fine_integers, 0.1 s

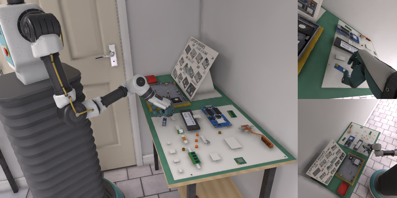R 407 -368 26, 3 -3 -100, 66 -75 5, 12, tips 17 28 107, 18 66 108, 6 43 74, -10 40 66, -21 39 60. Base. Camera -256 -1098 642, 55 70 -46, 76 -65 -7
40690,-36798,2634,28975,10981,302,1210,1730,2767,10675,1750,6614,10764,636,4340,7411,-979,4011,6619,-2144,3904,6002,0,0,0

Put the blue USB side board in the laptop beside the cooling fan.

40641,-36815,2364,28974,10980,302,1232,1733,2758,10676,1739,6584,10765,631,4418,7429,-981,4015,6635,-2113,3909,6035,6,12,2
